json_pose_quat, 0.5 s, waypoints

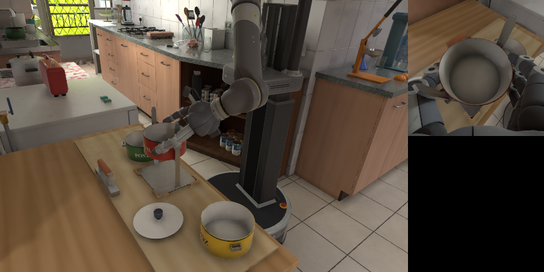R 606 366 157, 64 -50 -58, -61 -79 0, 123, tips 0 -74 177, 30 69 179, 0 72 178, -30 69 179. Camera 861 1076 559, -42 -78 -46, -89 45 4
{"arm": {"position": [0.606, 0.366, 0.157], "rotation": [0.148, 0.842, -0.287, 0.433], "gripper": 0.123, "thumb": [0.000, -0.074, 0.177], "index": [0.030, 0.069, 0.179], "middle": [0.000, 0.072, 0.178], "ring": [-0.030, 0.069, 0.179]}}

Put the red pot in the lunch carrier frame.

{"arm": {"position": [0.606, 0.366, 0.070], "rotation": [0.146, 0.842, -0.286, 0.434], "gripper": 0.109, "thumb": [0.000, -0.036, 0.176], "index": [0.030, 0.051, 0.180], "middle": [0.000, 0.049, 0.180], "ring": [-0.030, 0.049, 0.179]}}
